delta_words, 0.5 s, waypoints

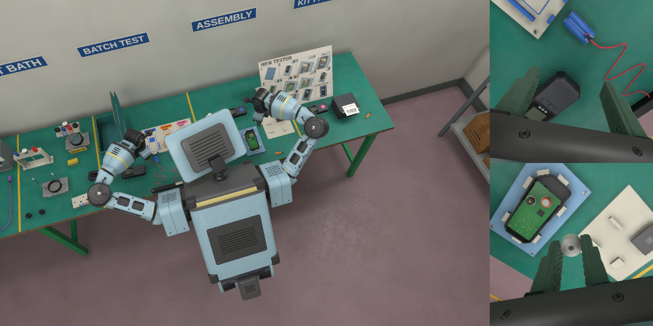R 57 1607 1071, 0 100 0, 31 0 95, 22. L -536 1648 878, -1 100 0, 72 1 -70, 70. Base. Camera 1733, -1 89 46, 100 1 0

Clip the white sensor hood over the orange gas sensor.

R left 42 down 56 near 18 ccw 32 close 5 L left 100 near 80 cw 17 B500500500
